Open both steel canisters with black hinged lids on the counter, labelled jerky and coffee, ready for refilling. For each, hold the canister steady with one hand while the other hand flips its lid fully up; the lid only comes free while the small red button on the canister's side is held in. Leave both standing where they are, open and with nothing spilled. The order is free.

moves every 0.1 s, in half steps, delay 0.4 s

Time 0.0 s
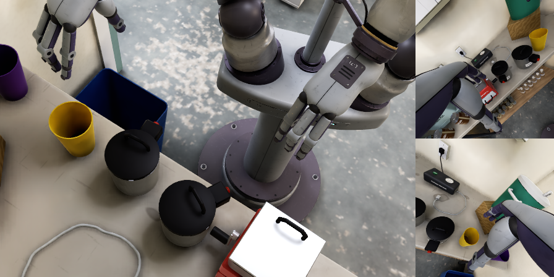C562 R461646372500600500431500428106t516488636i528615637m506616638r482616634 L553655344500600501569499572106t517512636i528385637m506384638r482384634

hold
Rt500498500i500503499m500501500
Rt500491496i501512494m500507496r500503498
Rt500482490i502522486m500515490r499512493
Rt502477485i503524481m500522484r498520487
Rt503480484m500521483r498521485
Rt500488489i501509490m500512489r498517484
Rt499495494m500508492r499510490
Ri500502497r499506494
Rt499500499
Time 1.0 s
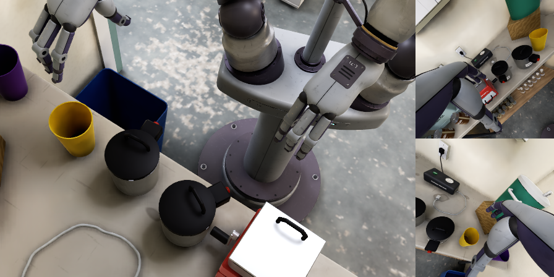C562 R462646372500600500431500428106t518467624i531639621m506635625r481631624 L553655344500600501569499572106t517512636i528385637m505384638r482384634

R505502498495500496500r500501499 L498498499499502502500
R514508493485498489500 L493498497496506505500
R520512489476498485500 L490496493492512508500
R525514489471498481500 L486494492489514510500
R528516486470500478500 L482492490488516512500
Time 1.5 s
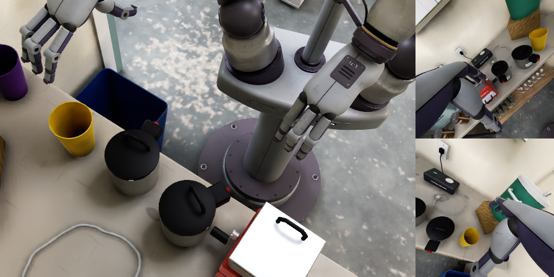C562 R462646371500600500431500428106t517459615i532645614m505646615r479646611 L553655344500600501569500572106t517512636i528385637m505384638r482384634

R528516486471502476500 L482494490488516512500
R530518487471502476500 L482494490488516512500
R530518487472504475500 L482492492485516513500
R529518484472506475500 L482494490486516511500
R529520484472508475500 L483494488486516511500
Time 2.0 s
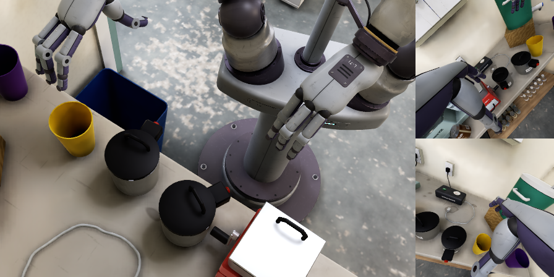C562 R469649367517596477431494428106t516459615i532645614m506646615r479646611 L549653341491599493577512563106t517512636i528385637m506384638r482384634

R529520484474508475500 L481492489485514513500
R531520483474508474500 L481492489485514513500
R531520485474510474500 L481494489486514511500
R531522483477510473500 L481494489484514511500
R534522482479510473500 L481494489484514512500
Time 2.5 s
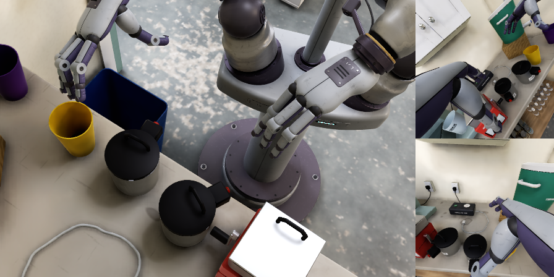C562 R478654362536580452426493433106t516459615i532645614m505646615r479646611 L544651338478596482583528548106t517512636i528385637m505384638r482384634

R535524480477510473500 L481496489484514512500
R537522481478510471500 L481496489484514512500
R537524481480512471500 L477496488484512512500
R540524478482512472500 L478498486484512511500
R542526475482514470500 L478502486484512511500
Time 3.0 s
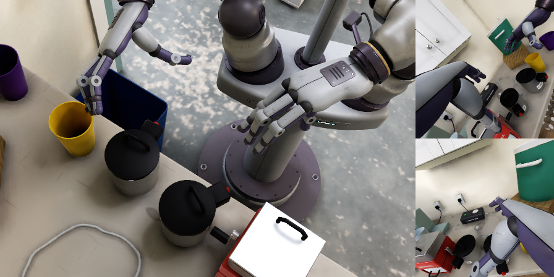C562 R488659356548556432419498441106t516459615i532645614m506646615r479646611 L538649334464589472584544531106t517512636i528385637m505384638r482384634

R549528473483516469500 L478504486484512512500
R551530472484516471500 L478506486484512512500
R555534469488518473500 L478508486484512512500
R564542465492524474500 L476514485484512512500
R565548465496528483500 L475518487484512512500
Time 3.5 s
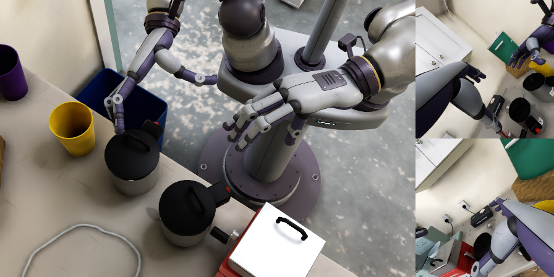C562 R499665349550527418414512451106t516459615i532645614m505646614r479646611 L531648330451579464582556513106t517512636i528385637m505384638r482384634

R563554466501532492500 L477522488481512514500
R554552471504534502500 L480524487481510514500
R545548476504534511500 L480528487484510512500
R535544480504532515500 L479530489485510513500
R531540483505530518500 L481534488485510515500
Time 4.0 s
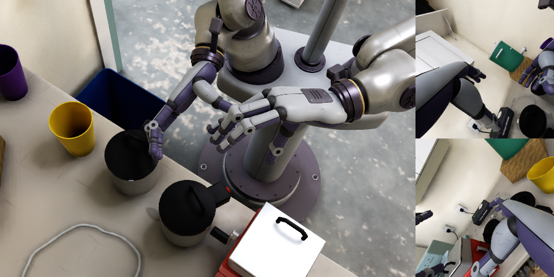C562 R515675339535511407409527469106t516459615i532645614m505646614r479646611 L524651326438566458575566494106t517512636i528385637m505384638r482384634

R525534487504528517500 L482536490485510515500
R520526489503522514500 L484534491486508516500
R512516492500512509500 L486528492489506515500
R505506498498504504500 L492520494492504509500
L495512498496502505500
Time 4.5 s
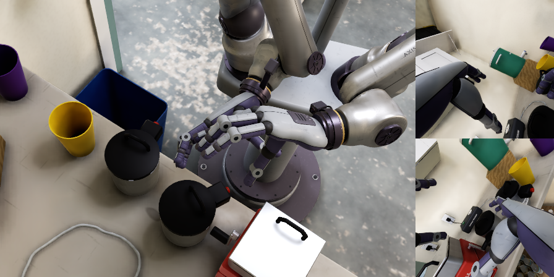C562 R525689334502517402401517501106t516459615i532645614m506646614r479646611 L518659323426550455564573476106t517512636i528385637m505384638r482384634

hold
L498500499499500502500
hold
hold
R493508495
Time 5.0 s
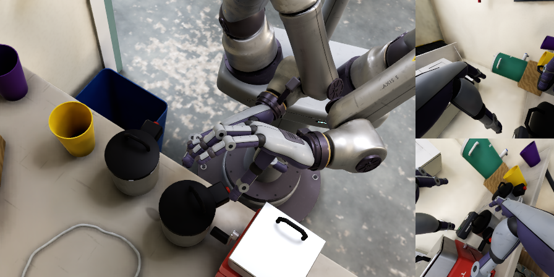C562 R527692333493517402401512509106t516459615i532645614m506646614r479646611 L516664321420539454556576468106t517512636i528385637m506384638r482384634

R487522485
R477536477
R470546474
R466544472
R467536475
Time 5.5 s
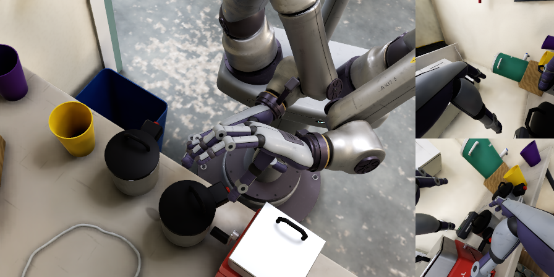C562 R526693332493517402401512509106t516459615i532645614m506646614r479646611 L515664321420539454556577468106t517512636i528385637m505384638r482384634

R468528477500496500500
R469520480503492499500
R475512482503486499500
R479506484500480500500
R484504486500478500500
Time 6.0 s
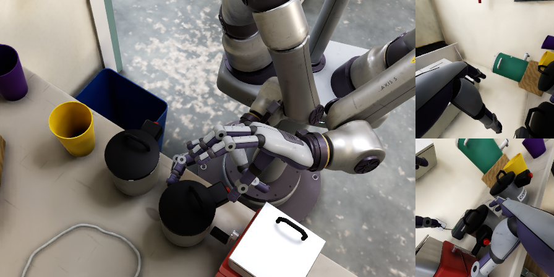C562 R518704324494517402401511508106t516459615i532645614m506646614r479646611 L515664321420539454556577468106t517512636i528385637m506384638r482384634

R490502489500482500500
R494500493500488500500
R496500498
hold
hold
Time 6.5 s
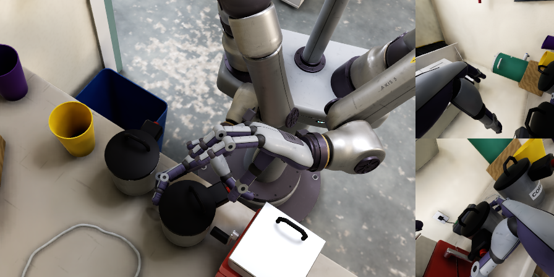C562 R512706320510518402401512492106t516459615i532645614m506646614r479646611 L515664321420539454556577468106t517512636i528385637m506384638r482384634

Ri500497504m500496504r500496503 L500514500
Ri499495505m500495505r501495505 L498530499
Ri499495505m500495505 L498536499
Ri499494505m500495505r500496504 L498536499
Ri500499500m500495505r501495504 L498536499
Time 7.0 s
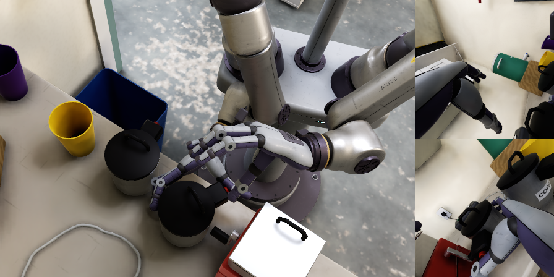C562 R512706319513518402401511489106t516459615i532645614m506646615r479646611 L515664321420539454555577467106t517512636i528385637m505384638r482384634

Ri500501499m500495504r501495504 L498536499
Ri500499501m500499500r501495505 L498534499
Rt500504503i500496503m500499499r500501500 L498536499
Rt500505504r500500499 L498536499
Rt500504503i500497502m500498501r500498501 L498536499
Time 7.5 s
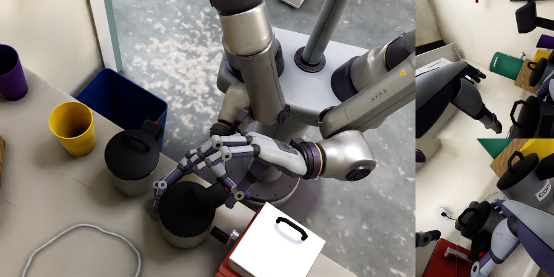C562 R512706319513518402401511489106t516459615i531639619m505638623r480638618 L515674321420539454555577468106t517512636i528385637m505384638r482384634

Ri500496503m500497503r500498501 L498532499
Rm500496503r500499500 L498530499
Rr500499500 L500516500
L500506500
Rt500502502i500497502r500501500
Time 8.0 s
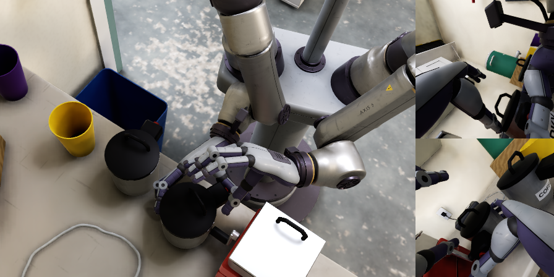C562 R512706319513518402401511489106t517462618i531637621m505637623r480637619 L515684321420539454556577468106t517512636i528385637m505384638r482384634

hold
L498500499
L490502498
L481506498
L479504497
L484498497
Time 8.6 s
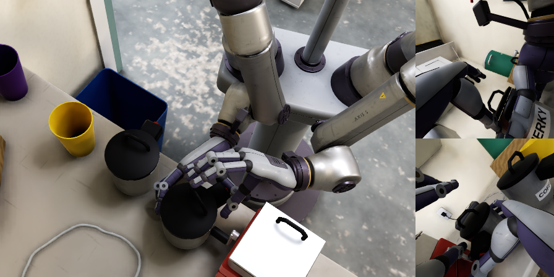C562 R512706319513518402401511489106t517463619i531636623m505636624r480637619 L514687320420539454556576468106t517512636i528385637m506384638r482384634

Rm500497501r500499501 L489488500
Rt499504502i500494503m500495503 L494478499
Ri500494504m500494503r500498501 L495466498t501494502
Rt499504503i500494504 L493460497
Rt500504503i500493504 L486452496t500492503
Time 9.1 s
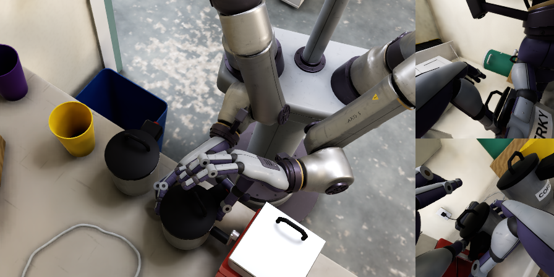C562 R512706319513518402401511489106t517463619i531636623m505636624r480637619 L511687320420539454556576468106t515516634i528385637m505384638r482384634

Ri500493504 L479446493t501493502
Rt500504502i500492504m500495502 L465446489t501493502
Ri500492504 L455450487t502493502
Rt500504502i500491504m500494502r500499501 L448458484t501494502
Rt500505503i500491504 L444466482
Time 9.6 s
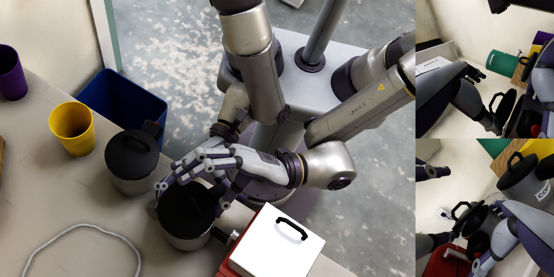C562 R511706319512518402401511489106t516467622i531634624m505633626r480635620 L508677319420539454556576468106t516515635i528385637m506384638r482384634

Ri500490504 L440474482
Rt500506504i500490505m500494502r500499501 L445480487t501498501
Ri500490505m500493502r500498501 L455488487t501499500
Rt500507504i500489505 L466494492
Ri500488505r500498501 L472498494t500500499
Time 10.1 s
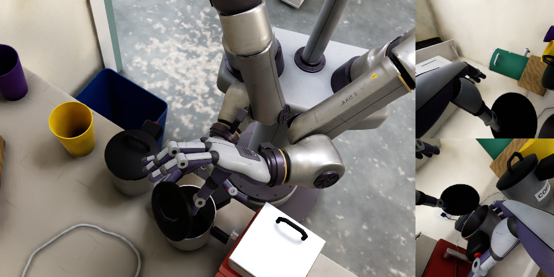C562 R511706320512518402401511490106t516467622i531633625m505633627r480634621 L495665314420539455556576468106t517510636i528385637m506384638r482384634

Rt500507504i500488505m500492502 L476498494
Ri500488505 Lt501500500
Ri500488505 L500498500t501500501
Ri500488505 L518494510
Ri500488505m499492502r500498501 L531490518t499500500
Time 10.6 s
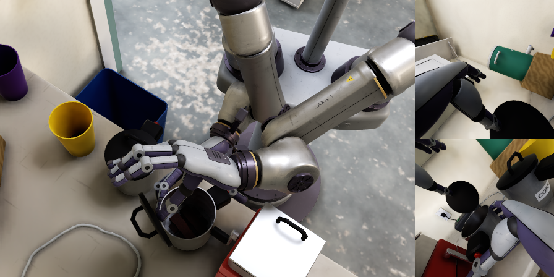C562 R511706319512518402401511490106t516469623i530633625m506633627r481632622 L484663311420539455556576468106t517511636i528385637m505384638r482384634

Rt501506502i500488505m499492502 L522490514t499501500
Rt501505502i500488505m499492502 L507498505
Ri500488505m499492502r500498501
Rt501506503i501488505m499492502
Rt501504503i500491504m499494502 L501498498
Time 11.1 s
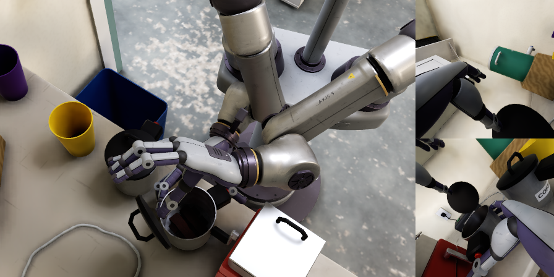C562 R511706320512518402401511489106t515469624i530632625m505632627r481631623 L487661314420539454555577468106t517511636i528385637m505384638r482384634

Rt500501501i500497502m500498501r500499500 L504494500
Rt500500499i500501500m500501500r500501499 L507488499
Rt500499498i500501498m500501498r500502499 L510486498
R505500498t500498498i500501498m500502498r500502498 L511486496
R508498501501510498500t501498498i500501498m500502497r500503498 L508486497
R515496506500520500500t501495496i501506494m500507493r500504496 L506486496
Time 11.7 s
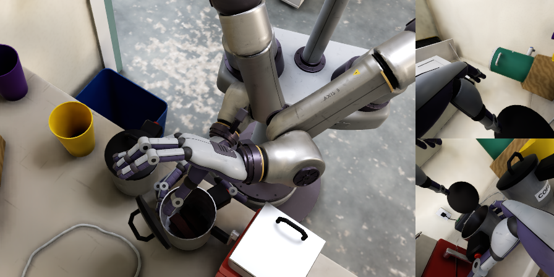C562 R511706320513518402401511489106t515467622i531633625m506633627r481631623 L488661314420539454556577467106t517513636i528385637m505384638r482384634

R518496510500524500500t502494495i501510490m500510489r499509492 L506486496
R519492512500524500500t502493495m500509491r499510491 L504488495
R526482516500516500500t502497498i500504497m500505496 L502488496500498500500
R535470520m500501500 L502490496
R535456524 L501490498
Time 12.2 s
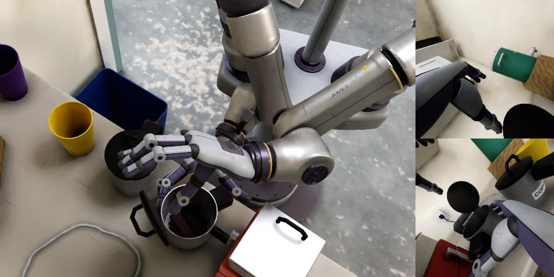C562 R514706320504518402401511498106t515463618i531639619m506640620r480637619 L490657313420539454556577468106t517513636i528385637m505384638r482384634

R534444526500500500500 L500492496502500501500
R532434527501498498500 L497494497504498502500
R526434526502494495500 L496498498
R506442527506482492500 L495496502501498503500
R484452526507470490500 L494498499503498503500
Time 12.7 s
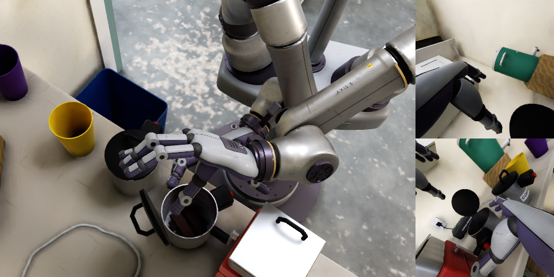C562 R521698326494518402401511508106t517459615i532645614m505646615r479646611 L491654312420539454556577468106t517513636i528385637m506384638r482384634

R475456528502466490500 L493500501503496503500
R475458528497464492500 L496502500503496503500
R468458532494464493500 L496504505503496503500
R464458537492466492500 L495506507505496504500
R460464541492470492500 L495506511505496504500
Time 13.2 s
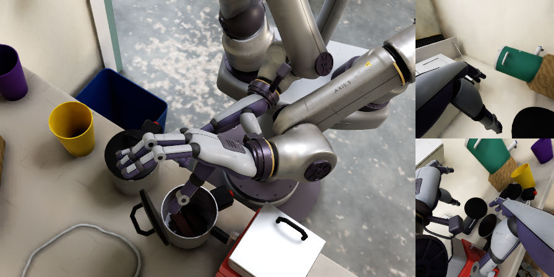C562 R524681333511521403402518493106t517459615i532645614m505646615r479646611 L490653311420539453555579471106t517513636i528385637m506384638r482384634

R457470544496476494500 L495508511505494502500
R453476547502482495500 L498508514507494505500
R449482547506486496500 L499508517508494506500
R447492547512488503500 L501508518508492506500
R447498547516490509500 L504510521507492505500
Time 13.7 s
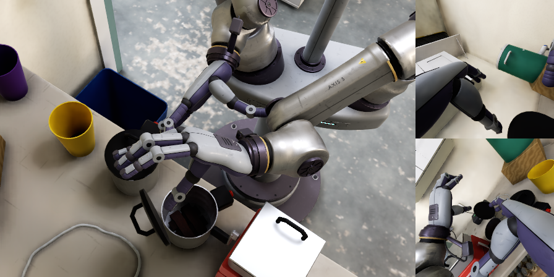C562 R516670344542514410410523462106t517459615i532645614m506646615r479646611 L488654313421537452553582477106t517513636i528385637m505384638r482384634

R451506542519492512500 L505512524506492507500
R455516539521492516500 L506512527509490508500
R462522531520492515500 L508512532510490507500
R471522522514492513500 L512512533510490507500
R475524517509492510500 L513514534509490508500
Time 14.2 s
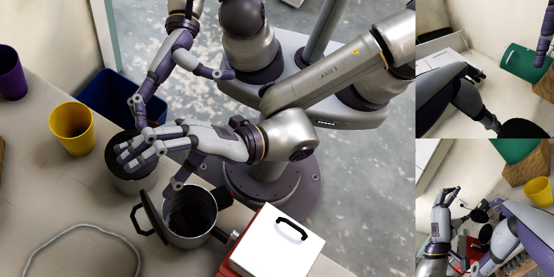C562 R502667357552523418415524453106t517459615i532645614m506646615r479646611 L489657318422536449549586486106t517513636i528385637m505384638r482384634

R480528515505490509500 L513514536509490508500
R484526511501492507500 L514514539511490509500
R486528511499494506500 L516514544511490509500
R489530510498494505500 L518514543509490508500
R490532509495496502500 L517514545510490507500
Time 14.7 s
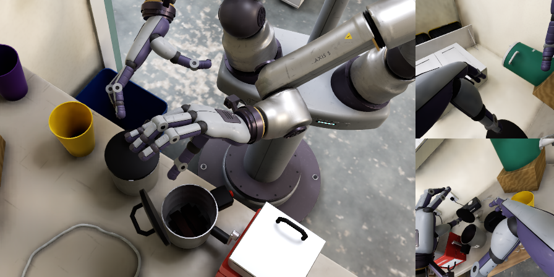C562 R493674365554540426416521450106t517459615i532645614m506646615r479646611 L492660327424535444543590498106t517513636i528385637m505384638r482384634

R492532509492500499500 L517514545510490507500
R492536509490504498500 L517512545509490508500
R494538508487508494500 L516512542509490508500
R494542508486510492500 L514514543508492506500
R494542508484510491500 L508514541507494505500
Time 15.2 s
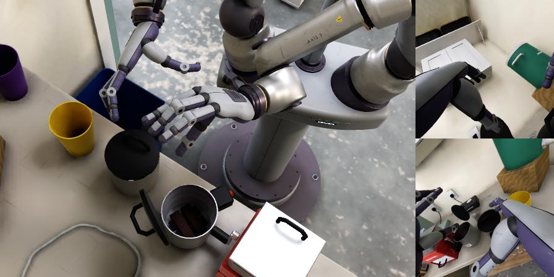C562 R490682367556540427418516446106t517459615i532645614m505646615r479646611 L497664339427534441535593511106t517513636i528385637m505384638r482384634

R494536508486508492500 L504516537507494505500
R496522505492506494500 L496516533505496502500
L492514527502498501500
L495508515
hold
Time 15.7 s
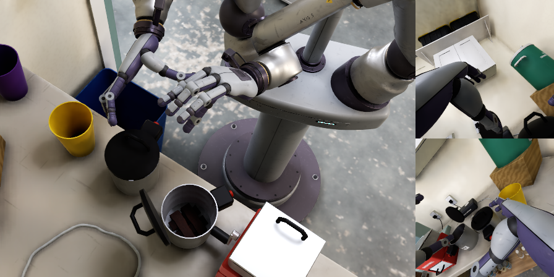C562 R488692369551527419414514451106t517459615i532645614m506646615r479646611 L501668350429534438527594521106t517513636i528385637m506384638r482384634

L500500500
hold
R498502499
R495516491
R491530481
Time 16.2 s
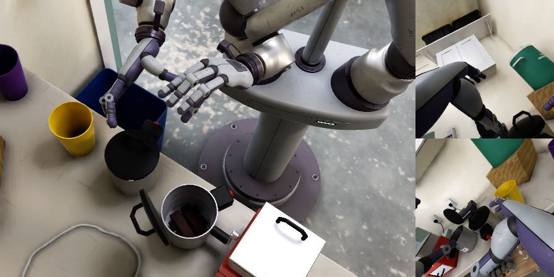C562 R487693370550524417414514452106t517459615i532645614m506646615r479646611 L500670355430534437525594523106t517513636i528385637m505384638r482384634

R489542471
R486546463501498498500
R485538459
R486526457
R489516460500498500500
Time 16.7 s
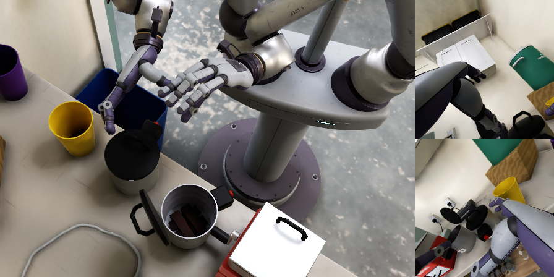C562 R486699366550524417414514452106t517459615i532645614m506646615r479646611 L500670355430534437525594523106t517513636i528385637m505384638r482384634

R490510463500494500500
R491504470500486500500
R491502476499478502500
R492500483499478502500
R495498487500484500500
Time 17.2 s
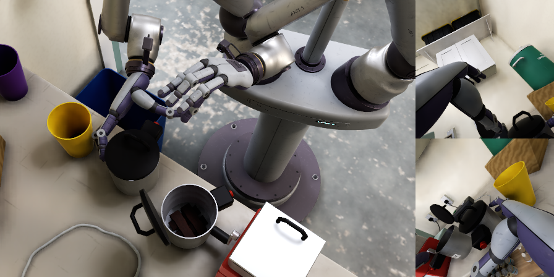C562 R482706355553524419415515449106t517459615i532645614m505646615r479646611 L500670355430534437525594523106t517513636i528385637m506384638r482384634

R496498494500492500500
R499500497
R500500500
hold
Ri500496504m500497503r500497503 L500502500
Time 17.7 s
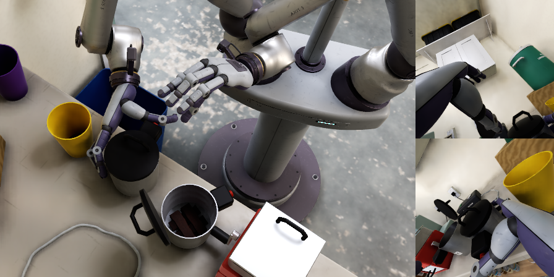C562 R481706351566524429425514436106t517459615i532645614m506646615r479646611 L500670355430534437526594523106t517513636i528385637m505384638r482384634

Ri499494506m500495505r501495505 L495508496
Ri499494506m500495505 L491518492
Ri500498501m500495505r500496505 L490522489
Rm500495505r500496504 L490522487
Ri500500499m500495504r501495504 L489522486
Rt500503503i500496503m500499500r501494504 L488522488
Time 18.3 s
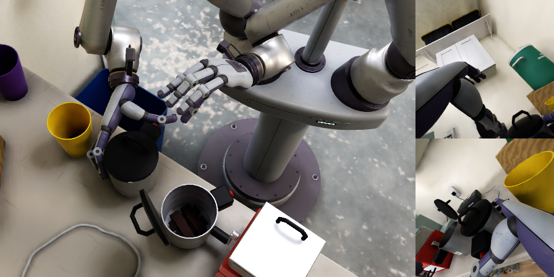C562 R481706351566524428425514436106t517459615i531641618m506642618r480642614 L499671354430534437526594523106t517513636i528385637m505384638r482384634

Rt500504504m500501498 L490524489
Rt500505504i500496503m500501498r500499500 L490522489
Ri500496503m500497502r500499500 L488522488
Rt500504502i500496503m500495503 L489522486
Ri500496503m500496503r500501500 L490522489
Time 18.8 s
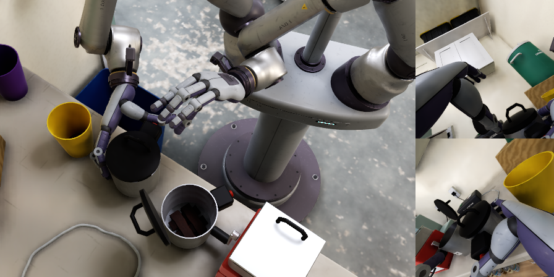C562 R481706351566524428425514436106t517460616i531638620m505638623r480636620 L496678351430534437526594523106t517513636i528385637m506384638r482384634

Ri500496503r500501500 L492518492
Rt500503502 L495510496
Rr500499500
hold
hold
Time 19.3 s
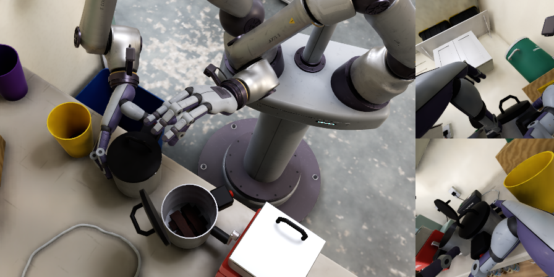C562 R481706351566524428425514436106t517463618i531635623m505636624r480636620 L493683348430534437525594523106t517513636i528385637m506384638r482384634

L490504498
L480506496
L478504495
L482500496
Rt500504503r500501500 L490488498
L496478498
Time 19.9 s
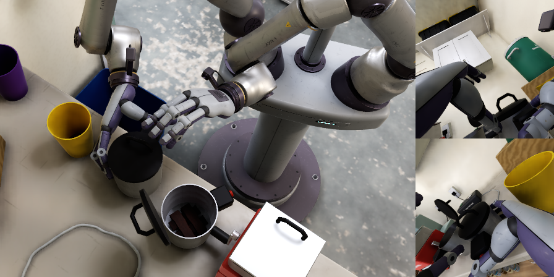C562 R481706351566524428425514436106t517463618i531635624m505636624r480635620 L491685347430534437525594523106t517513636i528385637m505384638r482384634

L497468497
L496462494t501497501
L494454489t501496501
L488448482
L479444473t501496501
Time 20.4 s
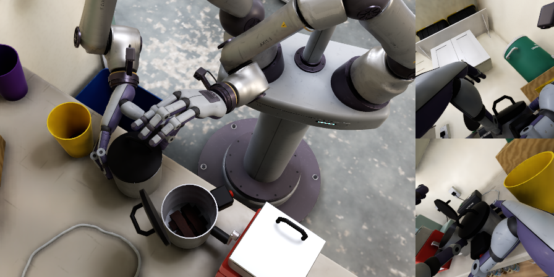C562 R481706351566524428425514436106t517464619i531635624m506636624r480636620 L488682346430534437526594523106t516515635i528385637m505384638r482384634

L470448465
L462456462t502497501
L458464457t502497501
L458474456
Rt498503502i501497502r500499500 L459482454
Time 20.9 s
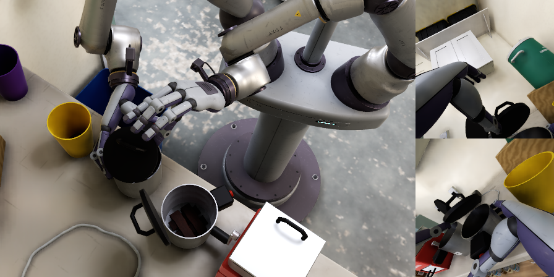C562 R481706351566524428425514436106t517464620i531635624m506636624r480637620 L484669341430535437526594523106t516513635i528385637m505384638r482384634

L469488462
L476496470t501498500
L484498476
L488500477t501498500
L493500486t501497500
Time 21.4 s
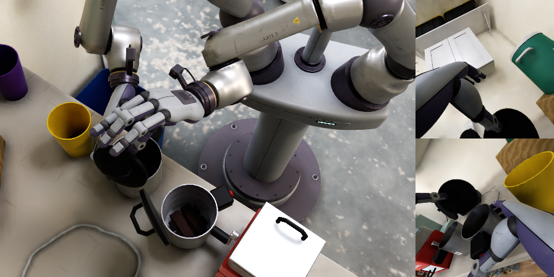C562 R481706351566524428425514436106t516464620i531635624m506636624r480636620 L473661329430535437526594523106t517511636i528385637m505384638r482384634

L499500497
L509494519
Rt500504502i500494503m500495503r500501500 L513488534t499498500
L510490526t499502501
Lt499504500
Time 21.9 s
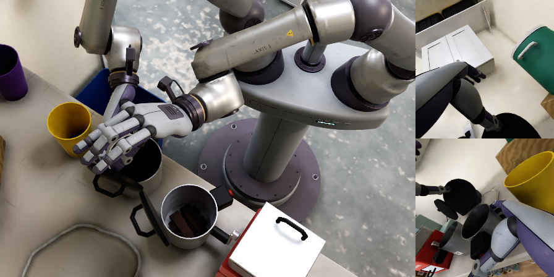C562 R481706351566524428425514436106t516465620i531635624m506636624r480635620 L470661324430535437526594523106t519510635i528385637m506384638r482384634

hold
hold
Rt501503503i500497502m500498501 L508498512
Rt500501501i500499501m500499501 L518492523
Rt500499499i500501499m500500499 L527488534
